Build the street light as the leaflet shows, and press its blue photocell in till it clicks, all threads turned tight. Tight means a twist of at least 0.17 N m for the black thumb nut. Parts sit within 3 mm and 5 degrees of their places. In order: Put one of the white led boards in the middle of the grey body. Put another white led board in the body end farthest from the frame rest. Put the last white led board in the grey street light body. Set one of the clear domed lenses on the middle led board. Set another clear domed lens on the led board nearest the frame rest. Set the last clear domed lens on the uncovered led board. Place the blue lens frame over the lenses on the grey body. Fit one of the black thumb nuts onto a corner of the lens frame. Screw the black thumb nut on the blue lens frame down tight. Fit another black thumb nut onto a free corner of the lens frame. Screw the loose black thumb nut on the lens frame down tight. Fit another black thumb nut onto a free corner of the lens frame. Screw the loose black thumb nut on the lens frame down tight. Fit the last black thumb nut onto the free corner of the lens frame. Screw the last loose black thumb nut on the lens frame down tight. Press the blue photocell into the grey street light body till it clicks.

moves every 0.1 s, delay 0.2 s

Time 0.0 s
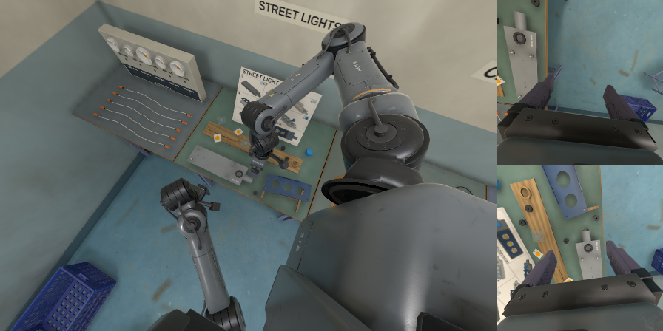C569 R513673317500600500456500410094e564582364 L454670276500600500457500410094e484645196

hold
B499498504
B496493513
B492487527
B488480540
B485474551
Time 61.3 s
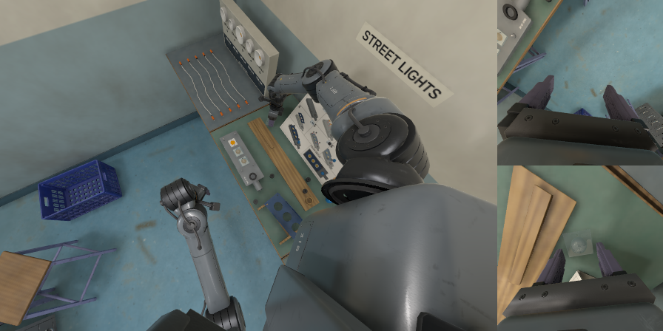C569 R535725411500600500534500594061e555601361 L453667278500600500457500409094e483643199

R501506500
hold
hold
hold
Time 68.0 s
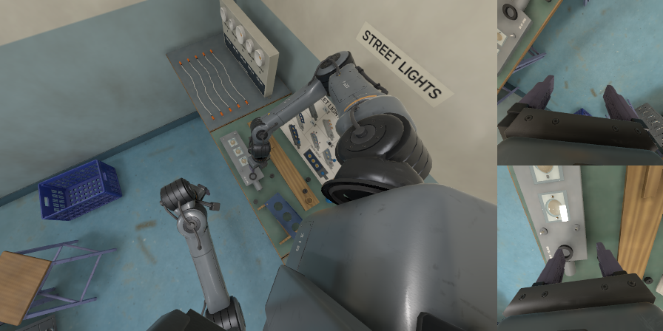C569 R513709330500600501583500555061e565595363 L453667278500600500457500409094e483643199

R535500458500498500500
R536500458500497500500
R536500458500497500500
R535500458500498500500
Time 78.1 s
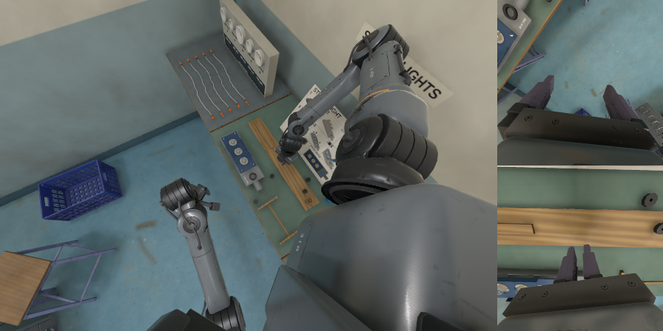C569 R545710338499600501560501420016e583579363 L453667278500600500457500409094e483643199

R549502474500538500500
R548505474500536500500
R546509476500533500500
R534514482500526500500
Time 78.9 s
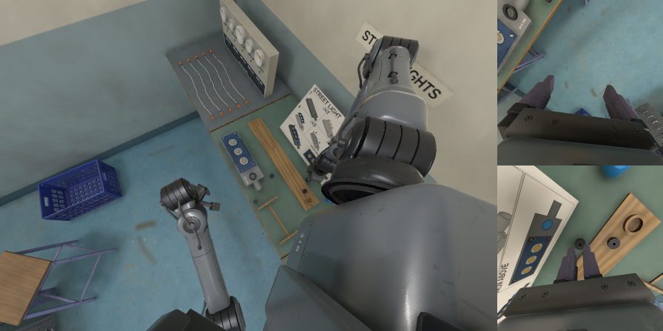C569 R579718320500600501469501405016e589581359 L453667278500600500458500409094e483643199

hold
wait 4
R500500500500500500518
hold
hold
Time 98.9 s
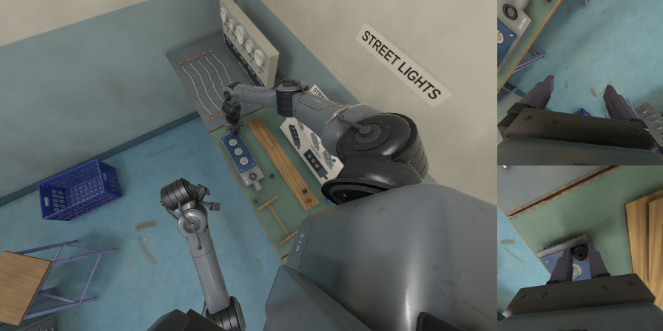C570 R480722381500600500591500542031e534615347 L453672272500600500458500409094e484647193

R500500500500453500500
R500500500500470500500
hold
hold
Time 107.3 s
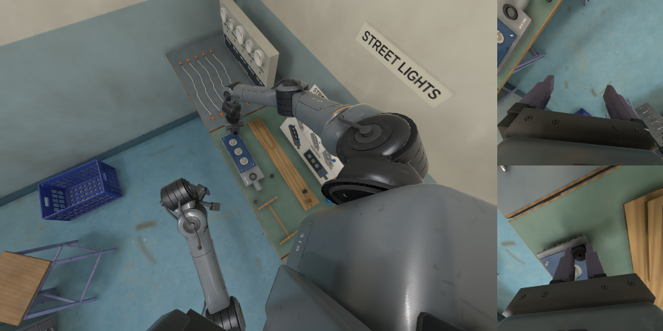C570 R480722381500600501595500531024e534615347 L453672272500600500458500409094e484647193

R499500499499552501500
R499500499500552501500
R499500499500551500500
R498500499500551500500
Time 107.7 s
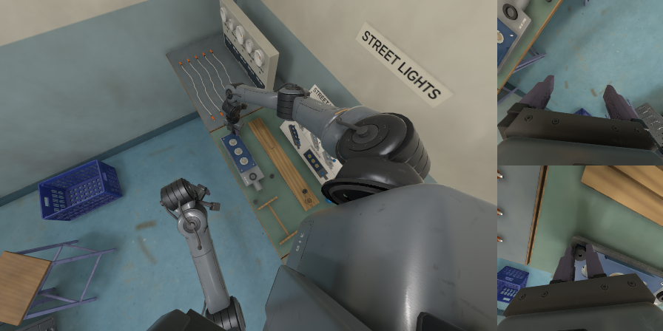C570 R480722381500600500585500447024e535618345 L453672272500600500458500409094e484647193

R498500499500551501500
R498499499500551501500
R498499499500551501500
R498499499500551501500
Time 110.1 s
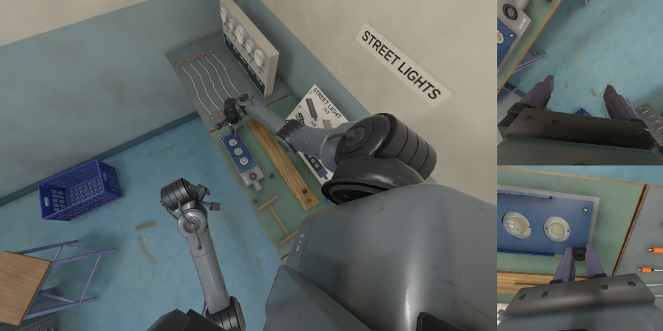C570 R480722381500600500428500569028e538637327 L453672272500600500458500409094e484647193

R501500501500449500500
R501500500500448500500
R501500500500448500500
R500500500500448499500
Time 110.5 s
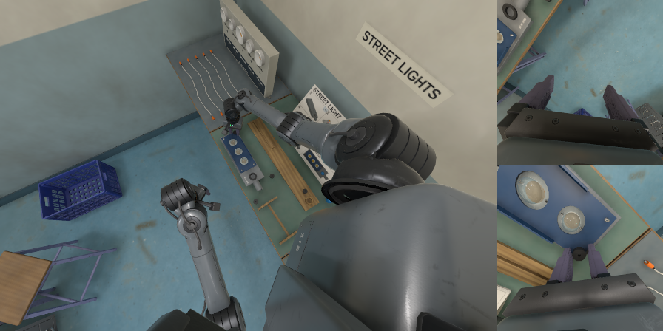C570 R480722381500600501401499513031e538633331 L453672272500600500458500409094e484647193

R500500500500448499500
R500500500499448500500
R501500500500448500500
R500499500500448500500
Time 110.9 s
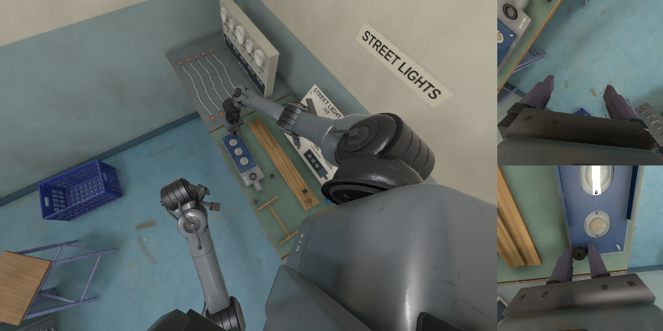C570 R480723381500600501421500438031e538628337 L453672272500600500458500409094e484647193

R500500500500448500500
R499500500500448500500
R500500500500448500500
R500499500500448500500
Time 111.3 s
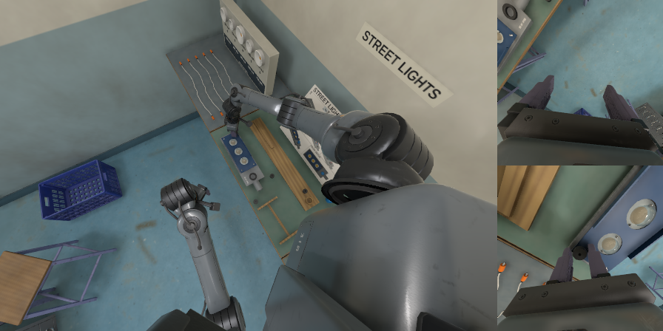C570 R480722381500600500489500401031e537624341 L453672272500600500458500409094e484647193

R500499500500448500500
R500500499500447500500
R500500500501448500500
R500500500501448500500
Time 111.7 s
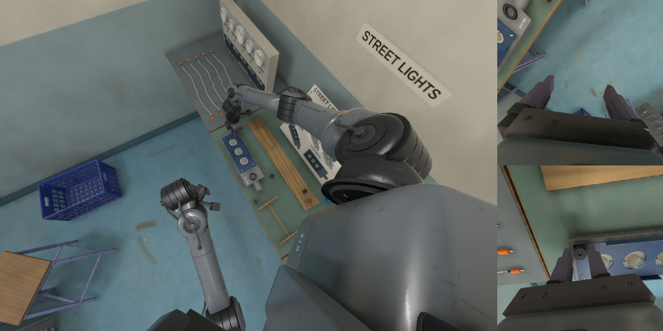C570 R480722381500600500563500423031e536620344 L453672272500600500458500409094e484647193

R499500500500448500500
R500500500500448500500
R500500501500448500500
R500500500500451500500
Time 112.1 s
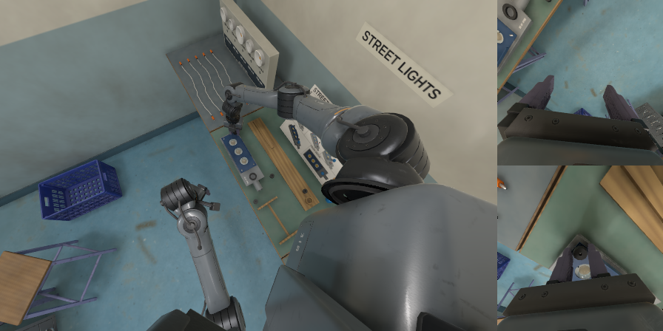C570 R480722381499600500600501491031e535617346 L453672272500600500458500409094e484647193

R500499500500470500500
R500500500500490500500
hold
hold
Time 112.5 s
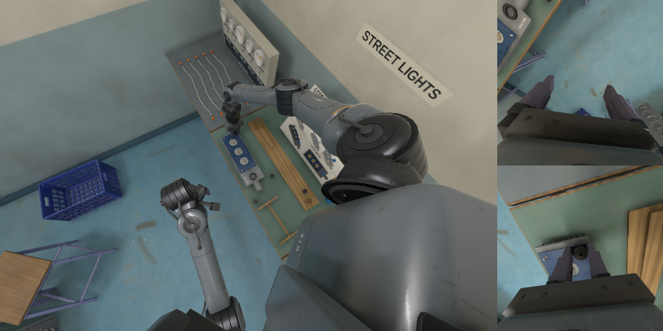C570 R480722381500600500589500546031e534614348 L453672272500600500458500409094e484647193

R500499500500500500489
R500500500500501500500
R500500500500502500500
R500500500500507500500
R499500499500525500493
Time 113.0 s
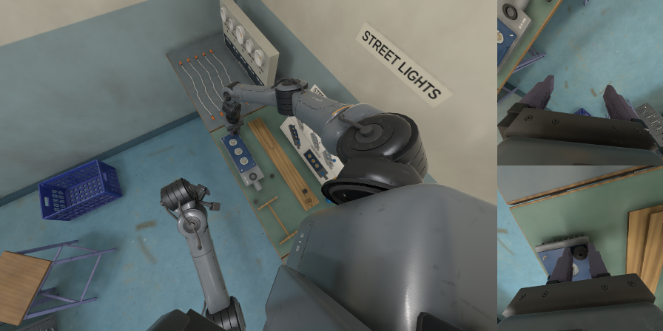C570 R480722381500600500589500546030e534614348 L453672272500600500458500409094e484647193

R499500499500544500500
R499500499500553500500
R499500499500555500500
R499500499500555500500
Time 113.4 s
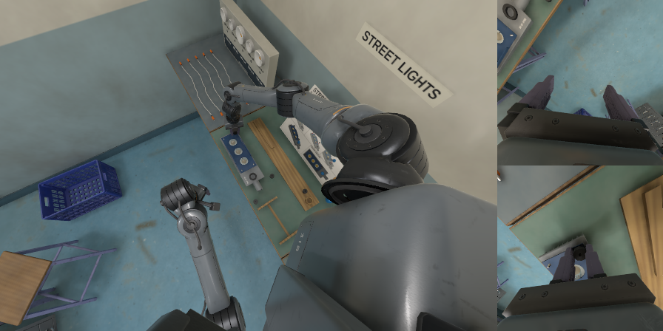C570 R480722381500600500599500511024e534616347 L453672272500600500458500409094e484647193

R499500499500555500500
R499500499500555501500
R499500499500555501500
R499500499499555501500
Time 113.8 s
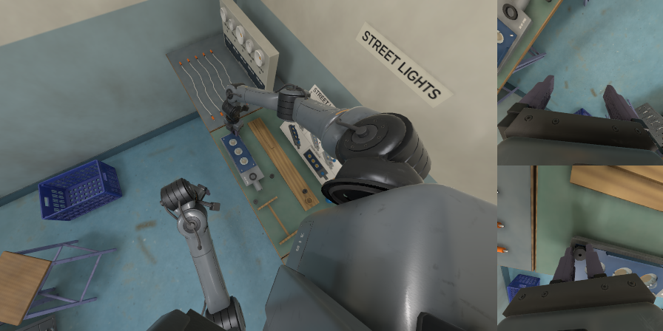C570 R480722381500600501575500434024e535619345 L453672272500600500458500409094e484647193

R499500499499555501500
R499500499500554501500
R499499499500554500500
R499499500500554500500
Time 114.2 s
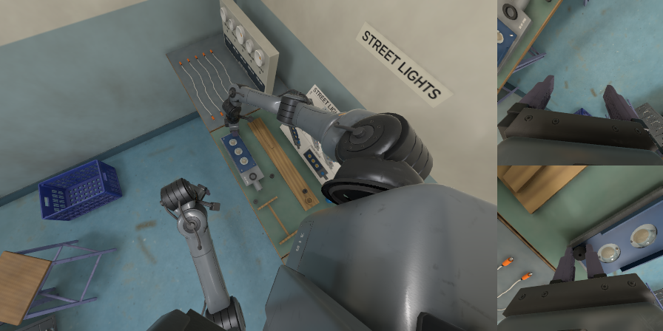C570 R480722381500600500512500401024e537623342 L453672272500600500458500409094e484647193

R499499500500555501500
R499499500500555501500
R499499500499554501500
R499499500499554501500
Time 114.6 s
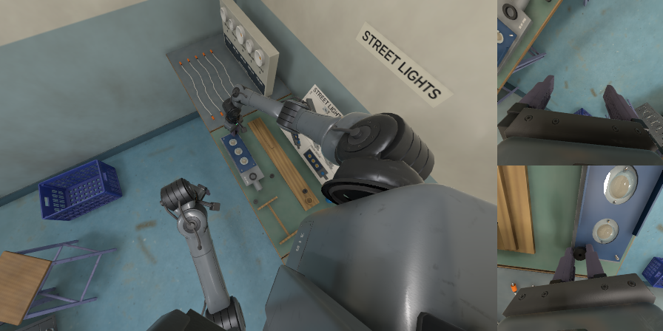C570 R480722381500600501427501431024e538627339 L453672272500600500458500409094e484647193

R499499500500554501500
R499499500500554501500
R499499500500555501500
R499499500500555501500
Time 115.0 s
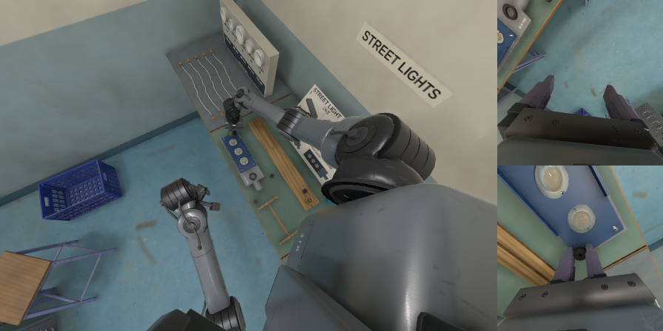C570 R480722381500600501400500507024e538632333 L453672272500600500458500409094e484647193

R499500500500551500500
R499500500500532500500
R499500500500512500500
hold
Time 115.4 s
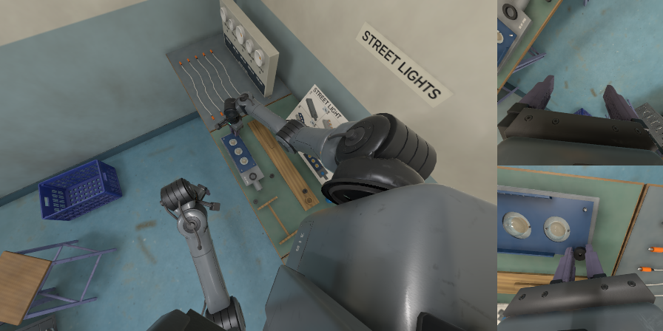C570 R480722381500600500435500576023e538638326 L453672272500600500458500409094e484647193

hold
R500500500500501501510
hold
hold
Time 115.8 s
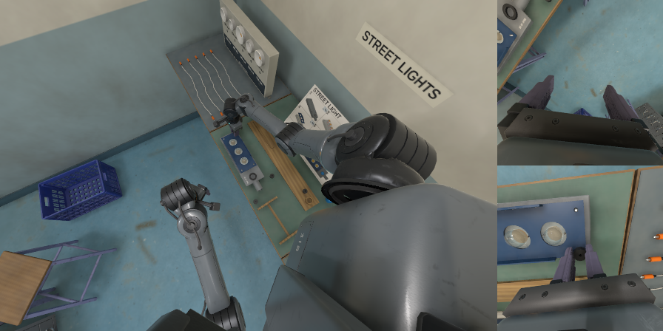C570 R480722381500600500443500582023e537638324 L453672272500600500458500409094e484647193

hold
hold
hold
R499495500
R499486500e500500501
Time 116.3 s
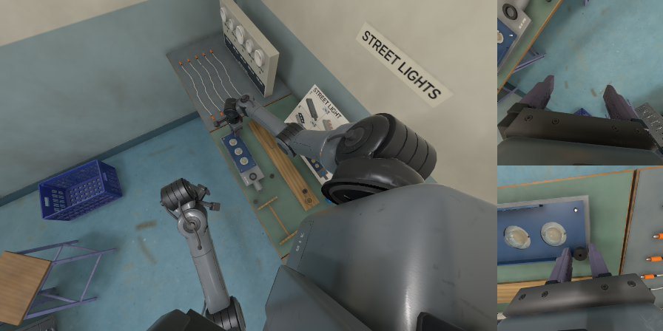C570 R480722381499600500444499583033e538638324 L453672272500600500458500409094e484647193

R500477500
R500469501
R500470500
R500477500e489504490
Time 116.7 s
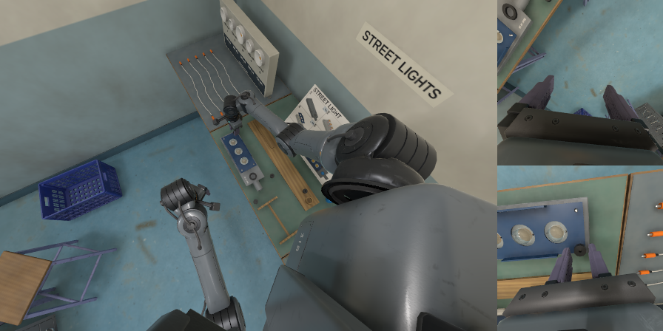C570 R480716381499600501444499583033e538639324 L453672272500600500458500409094e484647193

R500485500e491503490
Re495501495
hold
hold
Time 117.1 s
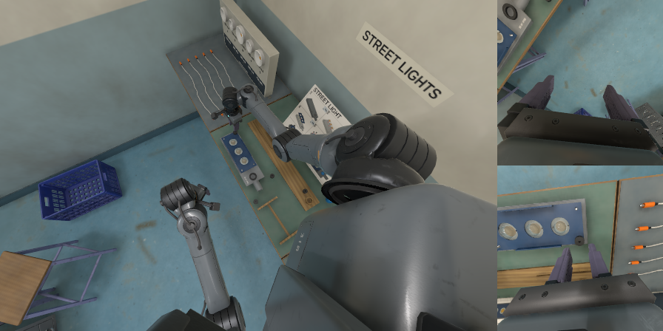C569 R480701387499600500444499583033e534636325 L453667278500600500457500409094e483643199

hold
R500500501
R501498504502498500500
R503494510504495499500
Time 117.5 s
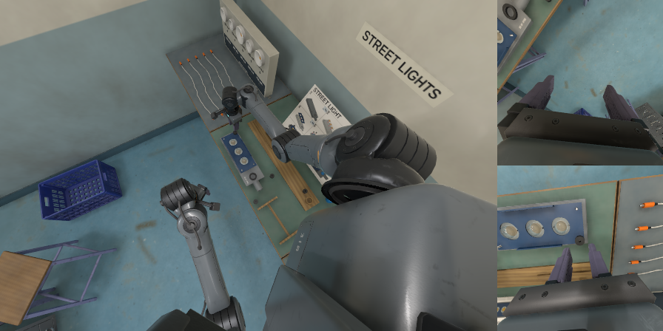C570 R480706381499600500444499583033e534641319 L453672272500600500458500409094e484647193

R505490516507492499500
R504486521510488500500
R504484523513484499500e521499509
R502480523515480498500e524498510
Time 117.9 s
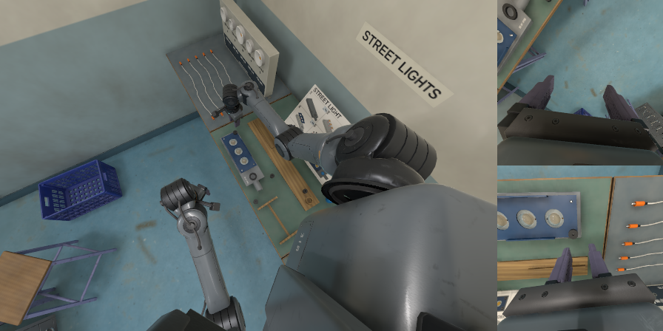C570 R481703387500600509436493577033e537640321 L453672272500600500458500409094e484647193

R498478519516475497500e528495513
R494477515516470496500e531491516
R489476508516468495500
R483474502517466494500
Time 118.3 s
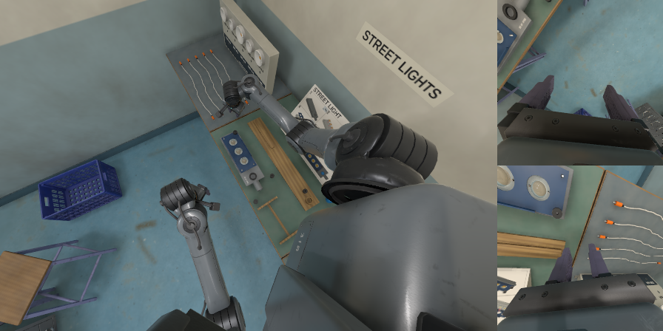C569 R481689402497595531414481548033e547634332 L453667278500600500457500409094e483643199

R479475495517465492500
R480481486515464491500
R484490475513462489500e523472525
R491499465511461487500e523468525
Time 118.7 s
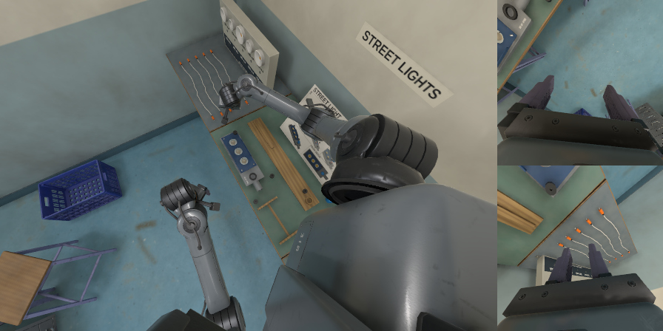C570 R474683395485586549401487493033e559631335 L453672272500600500458500409094e484647193

R501507459509461486500e522467523
R512515452507461485500e522465521
R525522448504462483500e521463519
R538526446501464483500e519462516
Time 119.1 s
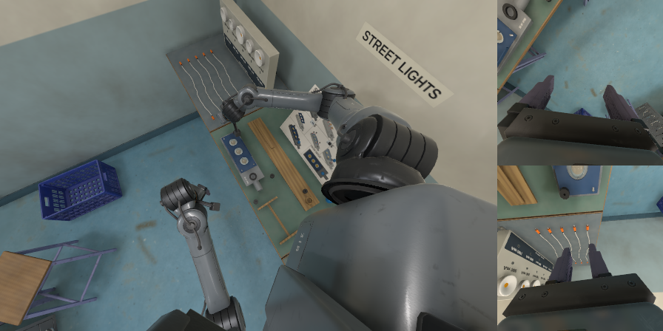C570 R472683379472582550422511438033e569618346 L453672272500600500458500409094e484647193

R550527446499466483500e518461514
R561525447496469482500e516461513
R567520450494472483500e514461510
R570515453493475484500e512464507
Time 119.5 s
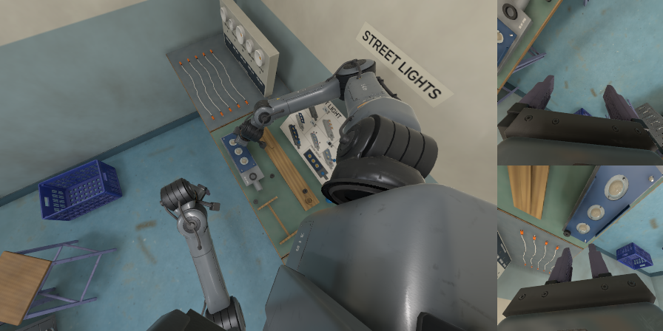C570 R490695355471589535470526408033e578602353 L453672272500600500458500409094e484647193

R571510456492479485500e510465506
R568504461491483486500
R562499466491486488500
R554496470492488490500
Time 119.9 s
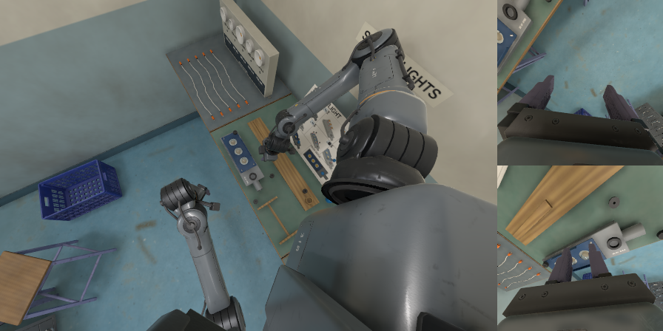C570 R521700335484597517510518402033e583585357 L453672272500600500458500409094e484647193

R545494475493491492500
R536494481494494494500
R526495486495496495500
R515496491497497497500
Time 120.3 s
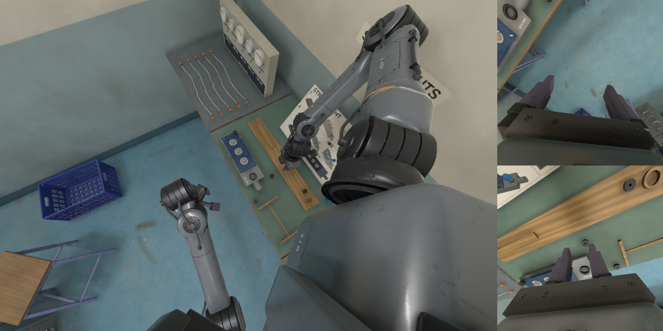C570 R544698322496600504528505404033e586574357 L453672272500600500458500409094e484647193

R506498496
hold
hold
hold
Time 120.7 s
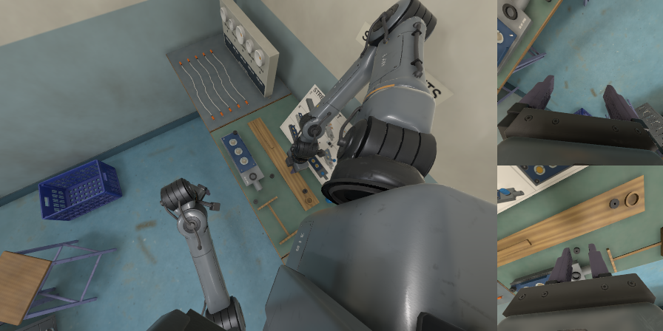C570 R550697319500600500532500405033e586570357 L453672272500600500458500409094e484647193

hold
R508499493500494500500
R518497484500487500500
R528495475500478500500
R533496470500470500500
R535501469500465500500
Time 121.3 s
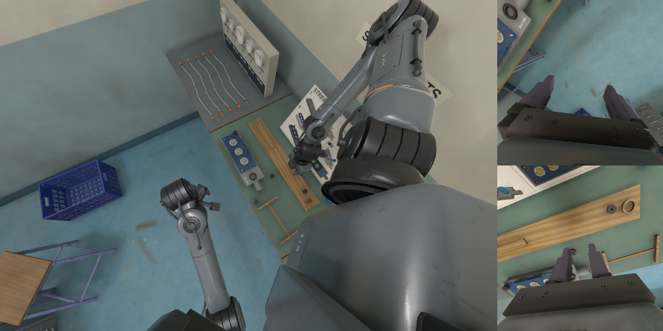C570 R553696316500600500540500409033e586569357 L453672272500600500458500409094e484647193

R534509470500463500500
R526523477500462500500
R517538485500462501500
R508546492500464501500e507543489
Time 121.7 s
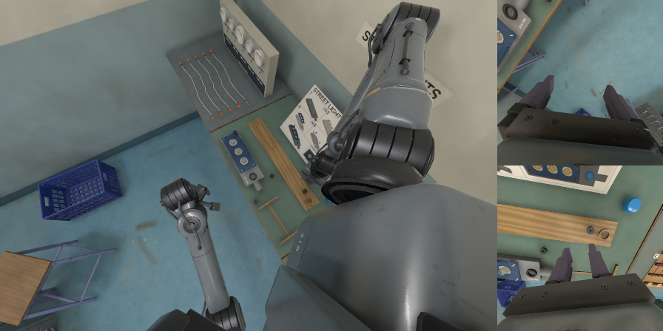C570 R566696304500600500575500434033e588572356 L453672272500600500458500409094e484647193

R502546497500468500500e500540490
R498537500500477500500
R499526500500487500500
R501514501500494500500
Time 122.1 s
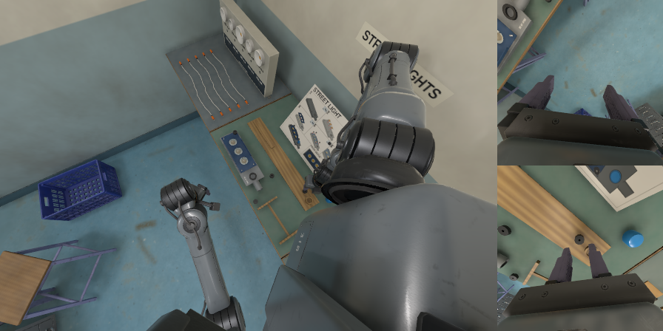C569 R572711304500600500599500488033e591585357 L453667278500600500458500409094e483643199

hold
hold
hold
R500500499
